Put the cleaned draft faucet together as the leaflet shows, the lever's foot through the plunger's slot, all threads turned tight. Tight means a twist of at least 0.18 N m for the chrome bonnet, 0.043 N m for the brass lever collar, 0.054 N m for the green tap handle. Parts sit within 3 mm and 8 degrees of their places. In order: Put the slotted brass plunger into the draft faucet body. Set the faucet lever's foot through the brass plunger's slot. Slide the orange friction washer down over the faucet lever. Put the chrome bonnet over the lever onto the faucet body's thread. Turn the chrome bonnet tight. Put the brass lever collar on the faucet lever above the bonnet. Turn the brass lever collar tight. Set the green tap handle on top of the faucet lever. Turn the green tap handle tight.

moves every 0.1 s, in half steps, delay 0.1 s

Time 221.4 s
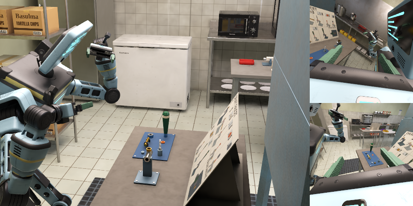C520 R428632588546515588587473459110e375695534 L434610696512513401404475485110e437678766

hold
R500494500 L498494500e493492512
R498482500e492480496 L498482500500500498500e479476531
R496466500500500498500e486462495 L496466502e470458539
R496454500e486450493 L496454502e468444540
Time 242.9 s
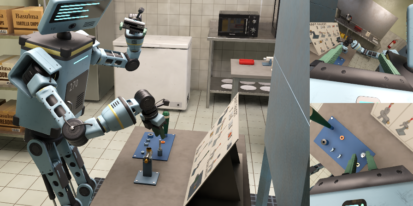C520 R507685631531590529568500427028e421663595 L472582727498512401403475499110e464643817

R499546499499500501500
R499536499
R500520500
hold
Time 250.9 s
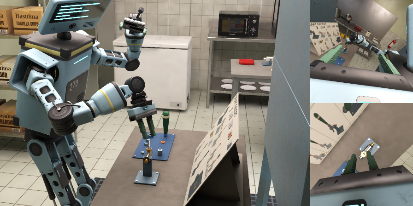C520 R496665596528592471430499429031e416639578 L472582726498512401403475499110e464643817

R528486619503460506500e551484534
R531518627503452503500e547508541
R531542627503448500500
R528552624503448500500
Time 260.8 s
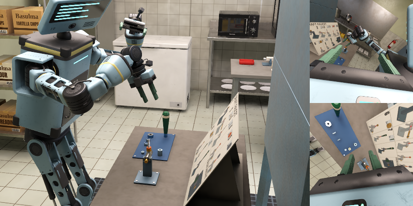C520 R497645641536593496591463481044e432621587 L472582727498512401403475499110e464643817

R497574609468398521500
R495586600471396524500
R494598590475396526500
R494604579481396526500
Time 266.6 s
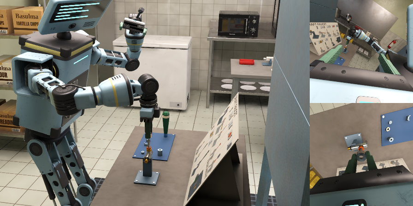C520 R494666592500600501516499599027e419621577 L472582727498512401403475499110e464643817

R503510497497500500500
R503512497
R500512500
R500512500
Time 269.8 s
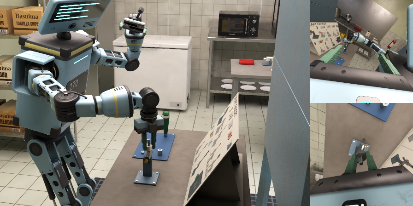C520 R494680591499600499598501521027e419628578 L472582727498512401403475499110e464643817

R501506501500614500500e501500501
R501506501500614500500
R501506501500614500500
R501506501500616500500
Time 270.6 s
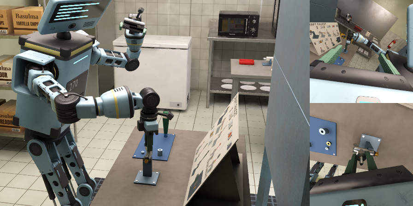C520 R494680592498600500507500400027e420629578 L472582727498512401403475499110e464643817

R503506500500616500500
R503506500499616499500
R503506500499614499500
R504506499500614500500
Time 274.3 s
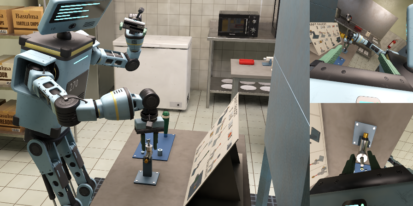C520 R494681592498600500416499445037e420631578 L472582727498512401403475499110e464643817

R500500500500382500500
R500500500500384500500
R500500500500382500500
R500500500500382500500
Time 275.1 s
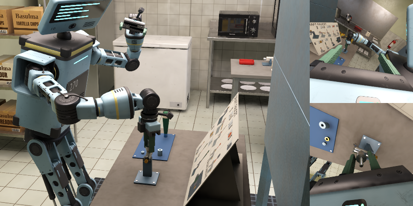C520 R494681592499600499562500422037e420629578 L472582727498512401403475499110e464643817

R500500500501382501500
R500500500501382501500
R500500500500384500500
R500500500500384500500
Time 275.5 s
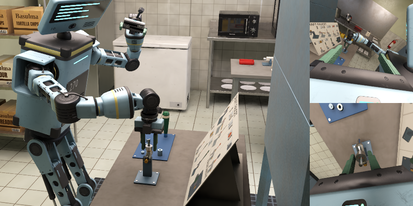C520 R494681592498600500600502499037e419628578 L472582727498512401403475499110e464643817

R500500500500382500500
R500500500500384500500
R500500500500384500500e501488499
R500500500500382500500
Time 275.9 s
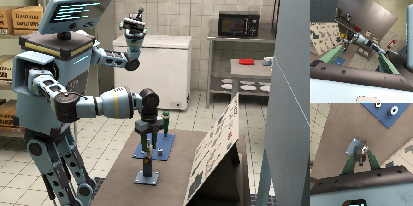C520 R494681592499600500556501583037e419627577 L472582727498512401403475499110e464643817

R500500500500382500500
R500502500499412501500
R500500500499460501500
hold
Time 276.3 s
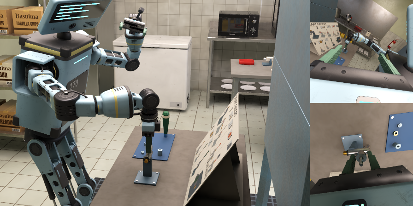C520 R494681592499600499498501600037e419626577 L472582727498512401403475499110e464643817

hold
R500500500500502500463
hold
hold
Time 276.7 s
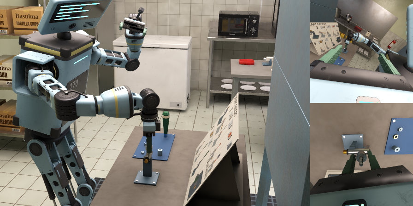C520 R494681592499600499497501600029e419626577 L472582727498512401403475499110e464643817

hold
R501500499500510500500
R501500499501554499500
R500500500501596499500
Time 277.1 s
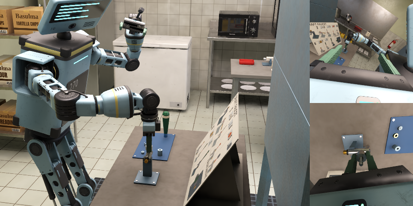C520 R494681592499600499515501599028e419626577 L472582727498512401403475499110e464643817

R500500500500614500500
R500500500500618500500
R500500500501618499500
R500500500501618499500
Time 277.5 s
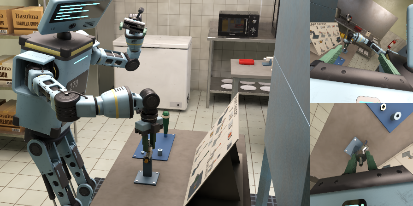C520 R494681592498600500585502552028e420628578 L472582727498512401403475499110e464643817

R500500500501616499500
R501500501499618499500
R501500501499618499500
R501500501500616497500
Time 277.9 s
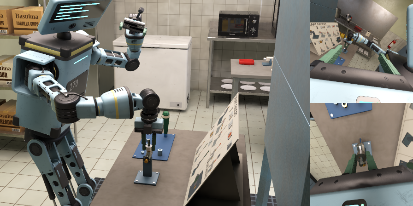C520 R494681592498600500594502467028e420629578 L472582726498512401403475499110e464643817

R501500501500618497500e497498497
R501500501500616497500
R501500501499618499500
R501500501499618499500
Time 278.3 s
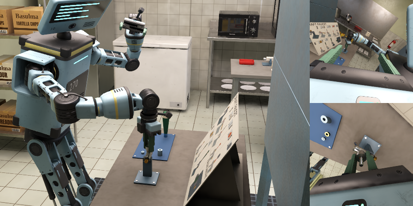C520 R494681592498600500523501403028e419629578 L472582727498512401403475499110e464643817

R503500500499616499500
R503500500499616499500
R503500500499618499500
R503500500499618499500
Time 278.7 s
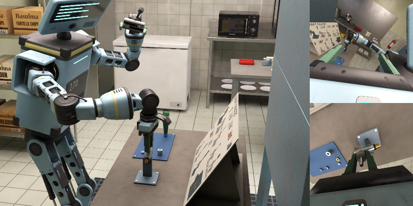C520 R494681592499600500448500414028e419631578 L472582727498512401403475499110e464643817

R503500500500618500500
R503500500500618500500
R503500500500618500500
R503500500500618500500
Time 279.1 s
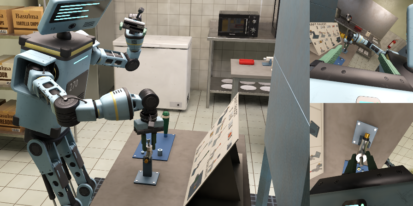C520 R494681592499600500400499497028e419633578 L472582727498512401403475499110e464643817

R501500499500616500500
R501500499500616500500
R501500499500618500500
R501500499500606500500
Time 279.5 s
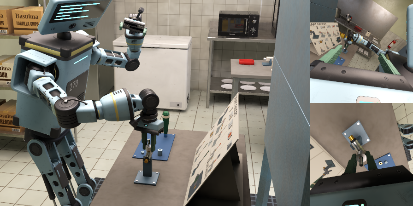C520 R494681592499600500434500575028e419634579 L472582727498512401403475499110e464643817

R501500499500564500500e503498500
hold
hold
R501500499500500500510
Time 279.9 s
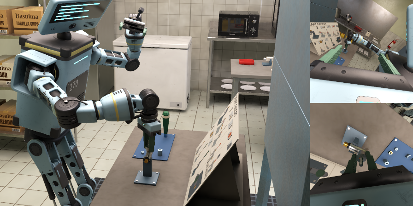C520 R494681592499600500449500586028e420634579 L472582727498512401403475499110e464643817

R501500499500500500509
R500500500500498500500
R499500501500468500500
R500500500500422500500
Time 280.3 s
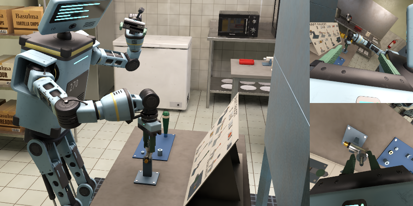C520 R495681592499600500441500581037e420634579 L472582727498512401403475499110e464643817

R500500500500392500500
R500500500499382501500
R500500500499384501500
R500500500500382500500
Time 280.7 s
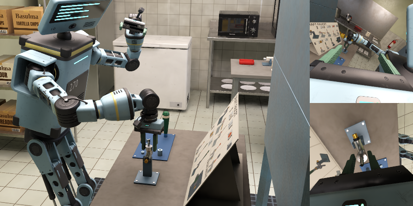C520 R495681592499600499400499510037e420633579 L472582727498512401403475499110e464643817

R499500499500382500500
R499500499500382500500
R500500500500384500500
R500500500500384500500
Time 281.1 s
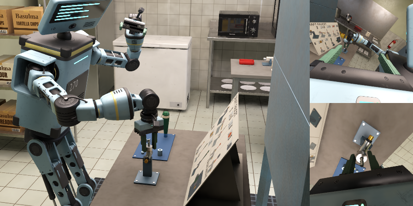C520 R494681592499600500438499422037e419631578 L472582727498512401403475499110e464643817

R500500500500382500500
R500500500500382500500
R500500500500382500500
R500500500500384500500
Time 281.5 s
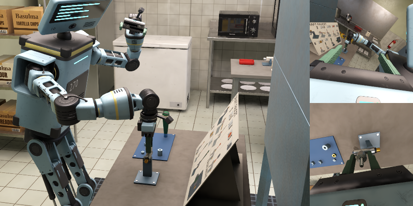C520 R494681592499600500521500402037e419630578 L472582727498512401403475499110e464643817

R500500500500384500500
R500500500500382500500
R500500500500382500500
R500500500500384500500
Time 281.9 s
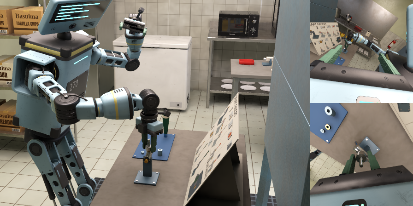C520 R494681592499600500584501446037e419629578 L472582727498512401403475499110e464643817

R500500500500384500500e501488499
R500500500500384500500
R500500500500382500500
R500500500500382500500
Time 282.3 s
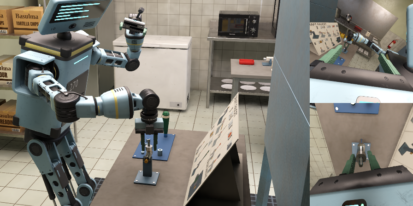C520 R494681592499600500595501530037e419628577 L472582727498512401403475499110e464643817

R500500500500382500500
R500500500500384500500
R500500500500384500500
R500500500500384500500
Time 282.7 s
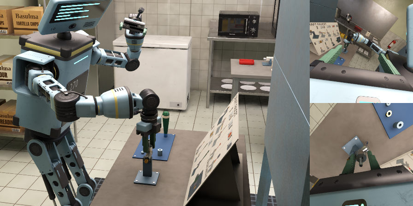C520 R494681592499600500526500597037e419627577 L472582727498512401403475499110e464643817

R500500500500412500500
R500500500500462500500
hold
R500500500500500500500
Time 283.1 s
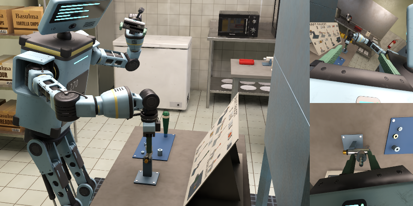C520 R494681592499600500498500600037e419627577 L472582727498512401403475499110e464643817

hold
R500500500500500500463
hold
hold
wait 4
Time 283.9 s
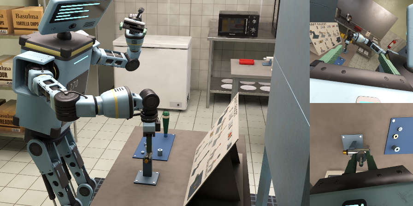C520 R494681592499600500498500600027e419627577 L472582727498512401403475499110e464643817

R500500500500530500500
R500500500500576500500
R500500500500602500500
R500500500500610500500
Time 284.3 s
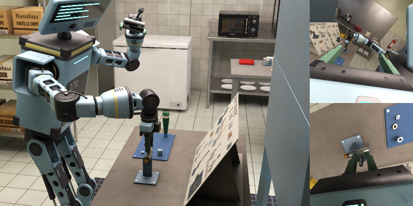C520 R494681592499600500553500585027e419627577 L472582727498512401403475499110e464643817

R500500500500612500500
R500500500500612500500e501498501
R501500501500612500500
R501500501500612500500
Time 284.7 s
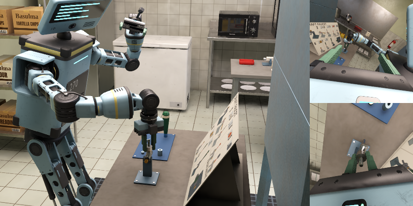C520 R494681592499600500596501527027e419628578 L472582727498512401403475499110e464643817

R501500501500612500500
R501500501500612500500
R501500501500612500500
R501500501500612500500
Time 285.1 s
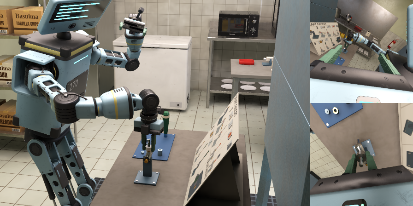C520 R494681592499600500577501437027e419629578 L472582727498512401403475499110e464643817

R501500501500612500500
R501500501500612500500
R503500500500612500500
R504500502500612500500
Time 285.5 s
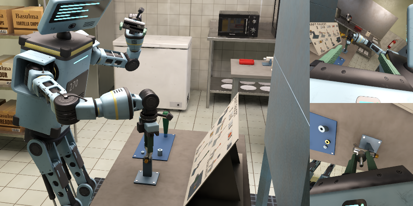C520 R494681592499600500515500401027e419630578 L472582727498512401403475499110e464643817

R503500500500612500500
R503500500500612500500e501498499
R503500500500612500500
R503500500500612500500
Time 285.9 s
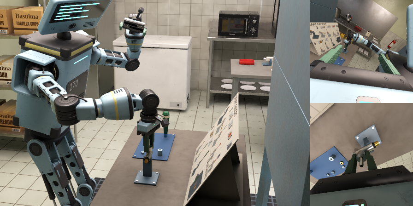C520 R494681592498600500436499424027e419631578 L472582727498512401403475499110e464643817

R503500500499612499500
R503500500499612499500
R503500500500612500500
R503500500500614500500
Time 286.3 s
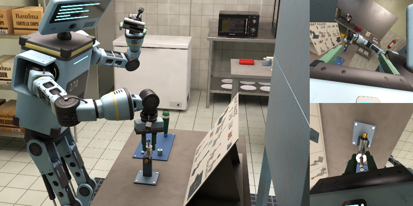C520 R494681592498600500400498498027e420632578 L472582727498512401403475499110e464643817

R501500499500612500500
R501500499500612500500
R501500499500582500500
R501500499500538500500
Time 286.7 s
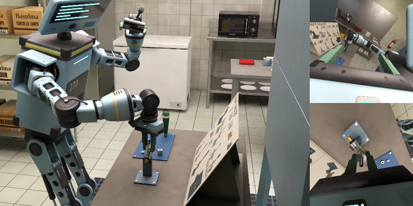C520 R494681592499600500426499567027e420634579 L472582727498512401403475499110e464643817

hold
hold
R501500499500500500510
hold
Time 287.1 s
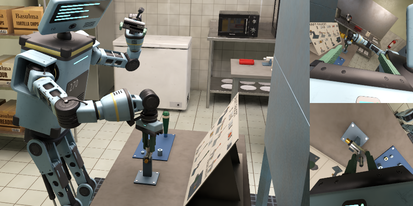C520 R494681592499600500429499571030e420634579 L472582727498512401403475499110e464643817

hold
hold
R500500500500488500500
R500500500500448500500
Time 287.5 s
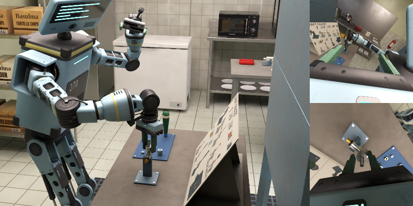C520 R495681592499600500427499568037e420634579 L472582727498512401403475499110e464643817

R500500500500408500500
R500500500500392500500
R500500500499390499500
R499500499499390499500
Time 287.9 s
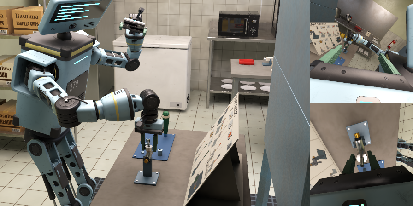C520 R495681592499600500401499489037e420633579 L472582727498512401403475499110e464643817

R499500499500390500500
R500500500500390500500
R500500500500390500500
R500500500500390500500
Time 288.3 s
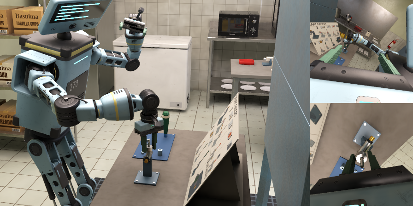C520 R494682592499600500434499425037e419632578 L472582727498512401403475499110e464643817

R500500500500400500500
R500498500500440500500
hold
hold
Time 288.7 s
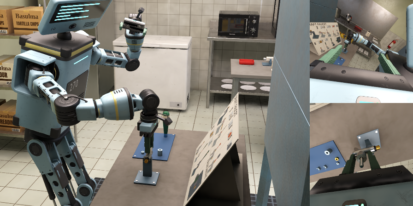C520 R494681592499600500475500403037e419631578 L472582727498512401403475499110e464643817

R500502500500500500463
hold
hold
hold
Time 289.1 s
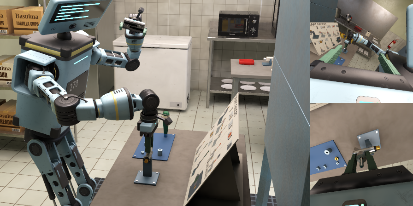C520 R494681592499600500475500403028e419631578 L472582727498512401403475499110e464643817

R500500500500502500500
R500500500500528500500
R500500500500568500500
R499500499500594500500e500498500
R499500499500602500500
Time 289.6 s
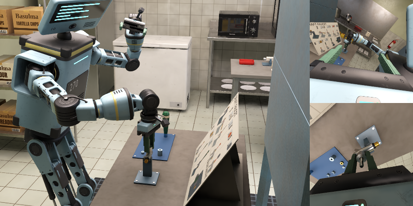C520 R494681592499600500437499422028e419631578 L472582727498512401403475499110e464643817

R499500499500600500500
R500500500500592500500
R500500500500580500500
R500500500500570500500
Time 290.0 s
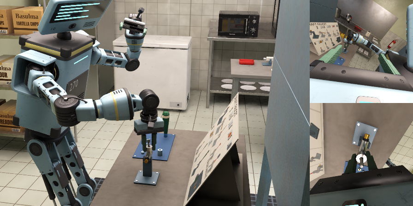C520 R494681592499600500401499487028e419632578 L472582727498512401403475499110e464643817

R500500500500560500500
R500500500500550500500
R500500500500542500500
R501500499500536500500
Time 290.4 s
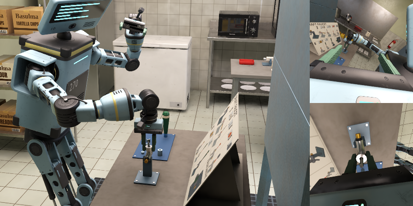C520 R494681592499600500402499520028e419633578 L472582727498512401403475499110e464643817

R501500499500530500500
R501500499500524500500
R501500499500520500500
R501500499500518500500
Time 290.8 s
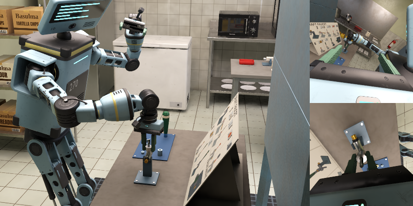C520 R494681592499600500408499539028e419633579 L472582727498512401403475499110e464643817

R501500499500512500500
hold
hold
R501500499500514500500
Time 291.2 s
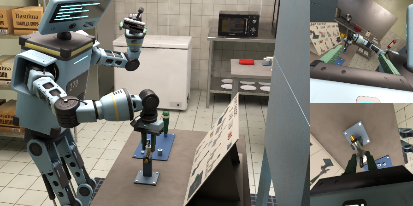C520 R494681592499600500410499544028e419633579 L472582727498512401403475499110e464643817

R501500499500526500500
R501500499500528500500
R501500499500524500500
R501500499500520500500
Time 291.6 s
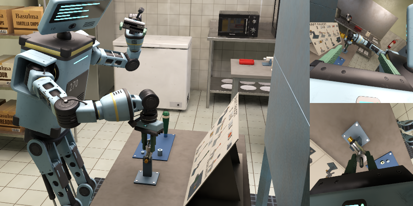C520 R494681592499600500421499561028e419634579 L472582727498512401403475499110e464643817

R501500499500518500500
R501500499500516500500
R501500499500514500500
hold
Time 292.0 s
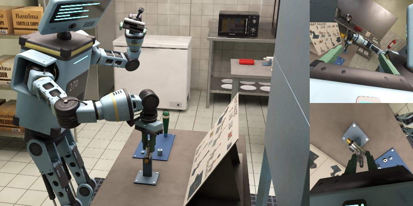C520 R494681592499600500427499568028e419634579 L472582727498512401403475499110e464643817

hold
R501500499500504500511
hold
hold
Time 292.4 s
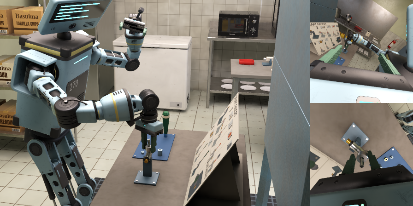C520 R494681591499600500428499570039e419634579 L472582727498512401403475499110e464643817

hold
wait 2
R500474500500496497495
R500446506497488491500
R502432531491460478500
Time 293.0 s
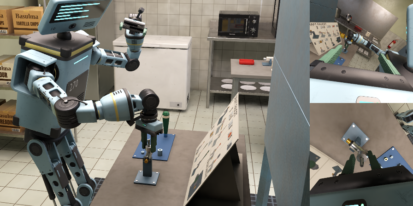C520 R494677591501600499427501568034e419632578 L472582727498512401403475499110e464643817

R502438558484428468500
R500474576477410469500e481492485
R498518586472402479500e492504494
R497550585473398495500
